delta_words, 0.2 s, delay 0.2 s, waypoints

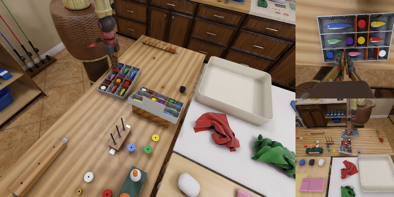R -189 631 717, 0 100 0, -35 0 -94, 2. Base. Camera 707, 4 81 59, 100 -5 0

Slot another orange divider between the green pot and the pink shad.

R down 2 tipaway 0 close 2 B500500500
